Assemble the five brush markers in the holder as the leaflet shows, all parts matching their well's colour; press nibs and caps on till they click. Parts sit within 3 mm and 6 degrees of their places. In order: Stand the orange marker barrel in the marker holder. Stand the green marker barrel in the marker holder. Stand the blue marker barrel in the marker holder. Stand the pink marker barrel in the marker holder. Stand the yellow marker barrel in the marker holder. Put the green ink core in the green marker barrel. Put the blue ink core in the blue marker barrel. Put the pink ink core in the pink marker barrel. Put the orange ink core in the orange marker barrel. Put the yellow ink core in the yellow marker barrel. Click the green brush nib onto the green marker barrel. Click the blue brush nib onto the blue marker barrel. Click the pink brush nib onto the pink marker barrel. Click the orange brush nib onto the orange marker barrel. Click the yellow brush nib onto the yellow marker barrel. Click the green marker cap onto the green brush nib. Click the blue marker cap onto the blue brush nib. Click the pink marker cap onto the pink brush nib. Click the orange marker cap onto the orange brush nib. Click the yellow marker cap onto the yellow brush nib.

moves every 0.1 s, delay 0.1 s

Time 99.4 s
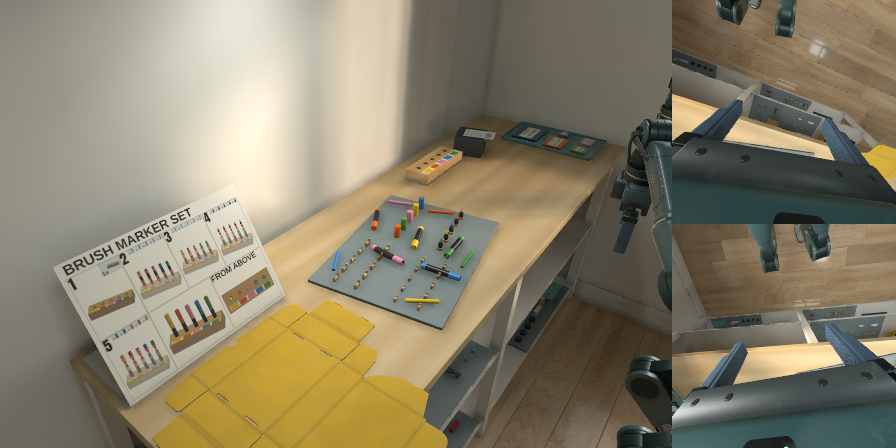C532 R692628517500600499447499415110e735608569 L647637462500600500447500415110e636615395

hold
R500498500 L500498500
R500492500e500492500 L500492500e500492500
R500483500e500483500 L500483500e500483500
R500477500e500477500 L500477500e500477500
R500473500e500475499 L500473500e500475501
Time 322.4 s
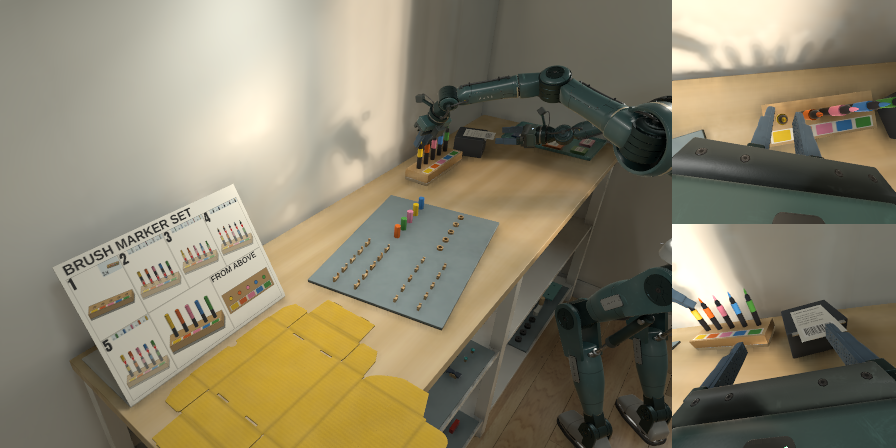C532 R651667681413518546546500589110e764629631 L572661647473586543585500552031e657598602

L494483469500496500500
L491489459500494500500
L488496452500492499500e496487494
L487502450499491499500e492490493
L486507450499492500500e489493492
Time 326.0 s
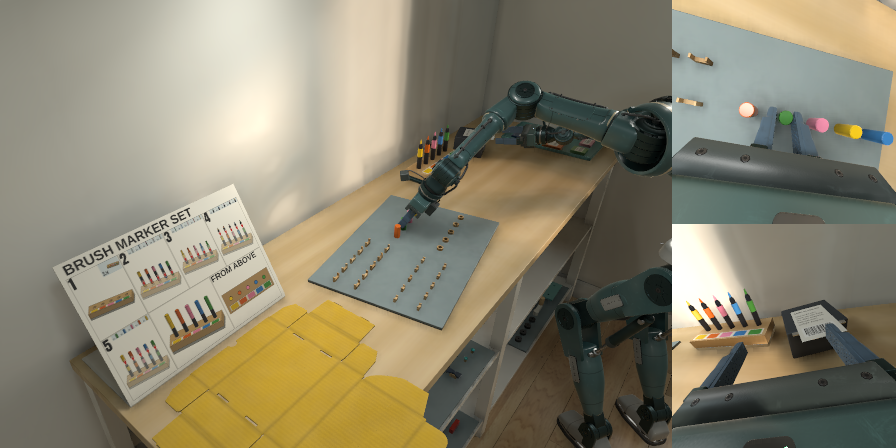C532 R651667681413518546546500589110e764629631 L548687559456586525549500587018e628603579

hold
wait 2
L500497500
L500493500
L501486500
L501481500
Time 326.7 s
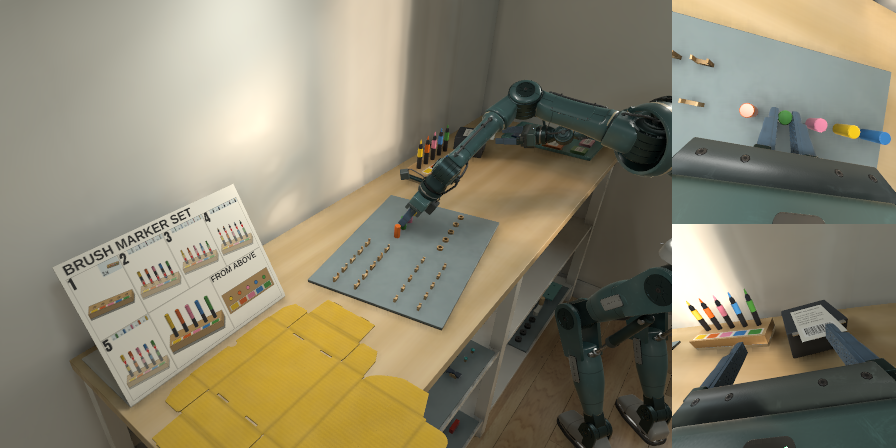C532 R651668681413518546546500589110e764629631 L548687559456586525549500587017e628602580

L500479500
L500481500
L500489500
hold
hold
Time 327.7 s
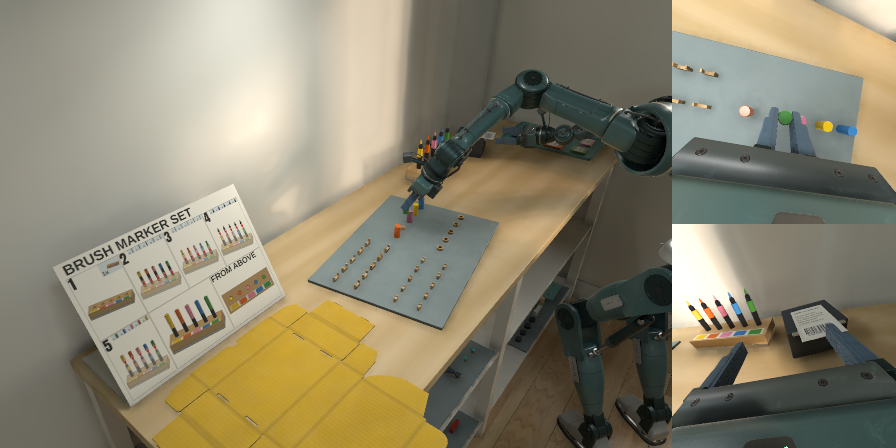C532 R651667681413518546546500589110e764629631 L550675562456586525550500586017e632596583

L518481544500505500500
L520482547500506500500
L521483549500506500500
L521484549500506499500
L521485549500506499500e530491516
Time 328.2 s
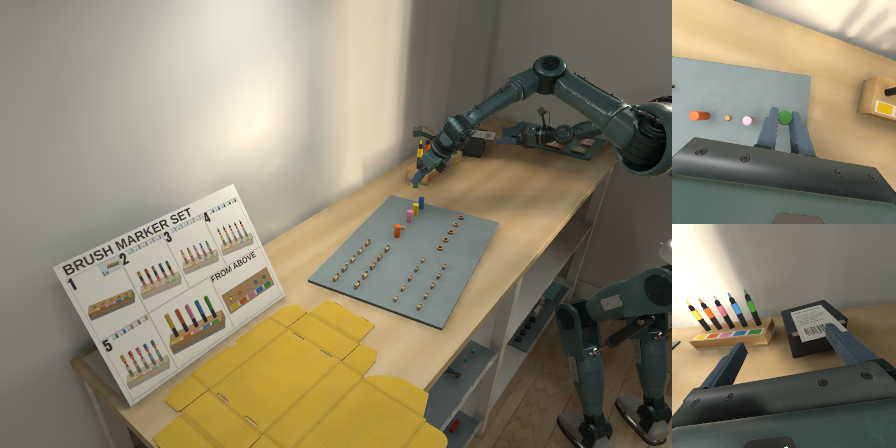C532 R651667681413518546546500589110e764629631 L561665587459586530559500581017e647589593

L521486550500506500500e529492514
L521486550500506500500
L521486549500506500500
L521486550500506500500
L522487549500506500500
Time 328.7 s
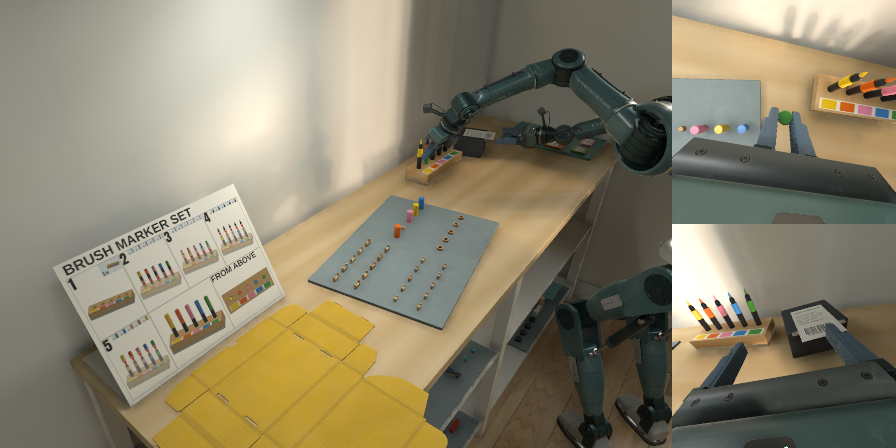C532 R651668681413518546546500589110e764629630 L572657613463586534567500574017e662587601

L522488550501506500500e521499506
L521488550501506500500
L521488550500506500500
L521488550500506500500
L522489550500506500500
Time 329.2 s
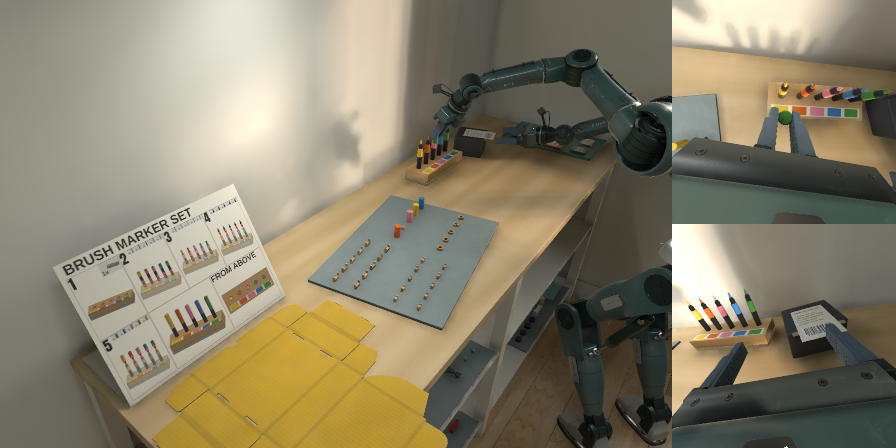C532 R651667681413518546546500589110e764629631 L584651640466586538575500566017e673588605

L521490550500506500500e507506503
L521490551501506500500e503507503
L521491550501506500500e500509503
L522494550500506500500e497511502
L521496549501506500500e491513502
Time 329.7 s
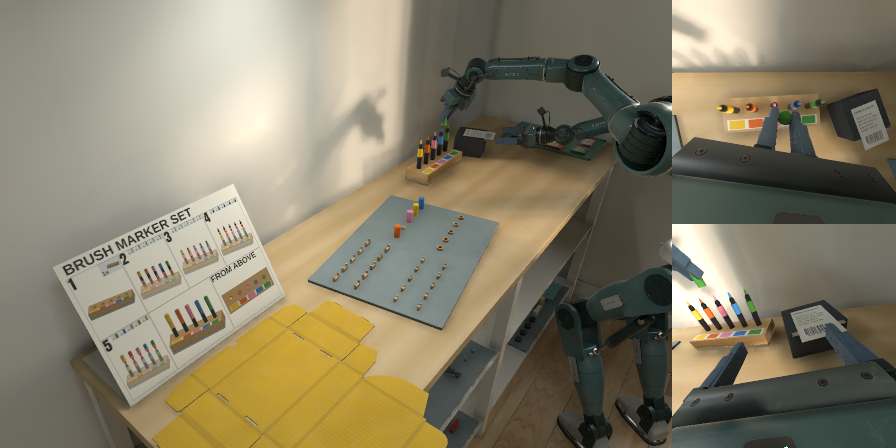C532 R651667681413518546546500589110e764629631 L595646666471586541582500558017e676592607

L518503542501505500500e489515501
L513508532501504500500e488516501
L507510520e491512500
L503508509
L501505503
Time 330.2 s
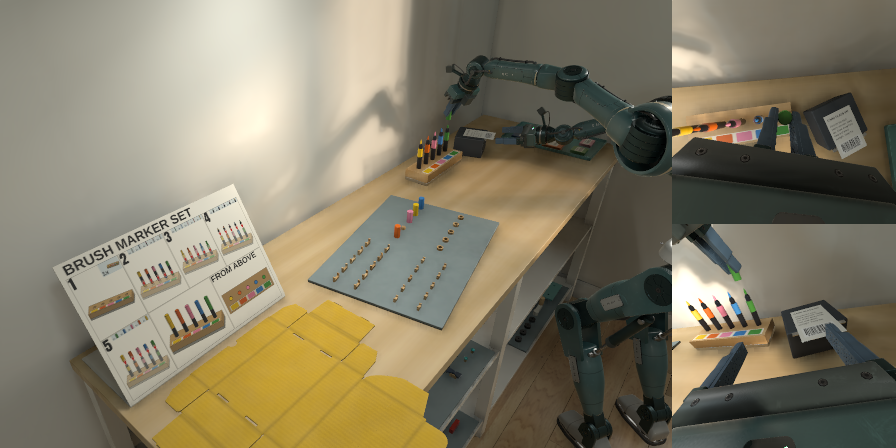C532 R651667681413518546546500589110e764629631 L603648684474586544586500552017e671599607

hold
hold
L500500500
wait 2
L501505500
L502511500
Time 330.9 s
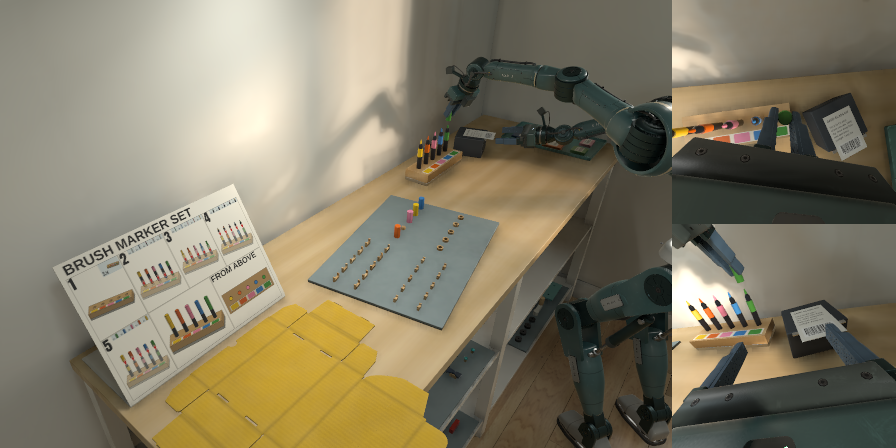C532 R651667681413518546546500589110e764629631 L603649684474586544585500552017e671600607

L501517500
L500519500
L500518500
L500515500
L500512500
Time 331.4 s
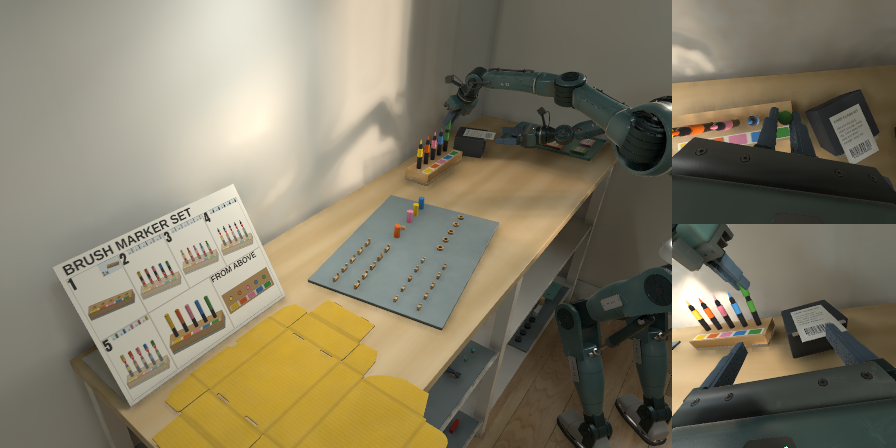C532 R651668681413518546546500589110e764629631 L603657684474586544585499552017e672604608

L500510500
L500509500
L500510500499500500500
L500511500
L500509500
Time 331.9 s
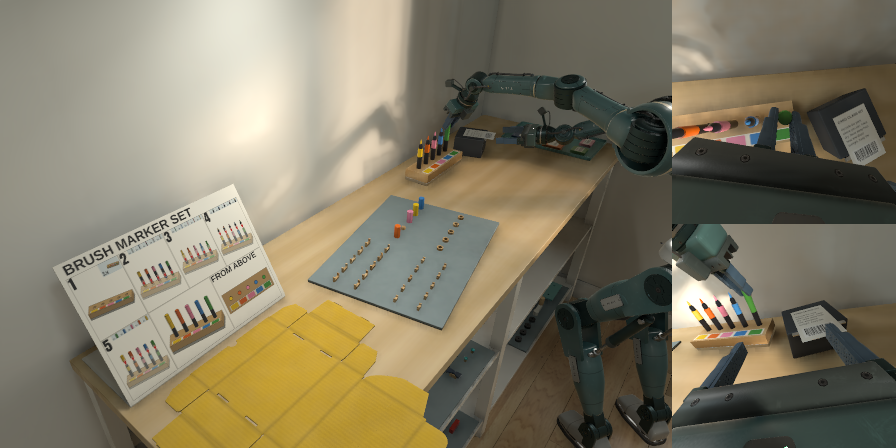C532 R651667681413517546546500589110e764629631 L603661684473586544586500552017e672606609

L500505500
L500500500
L500497500
L500495500
L500494500
